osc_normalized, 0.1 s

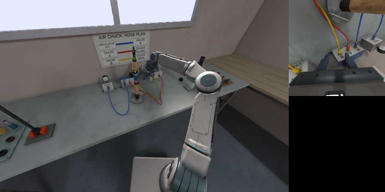R 687 199 105, 20 50 -85, -37 84 40, 52. Base. Camera 7 152 539, 73 2 -68, 3 -100 0

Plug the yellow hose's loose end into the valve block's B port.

[-0.060, -0.098, 0.063, -0.073, -0.035, -0.012, -0.28, 0.000, 0.000, 0.000]
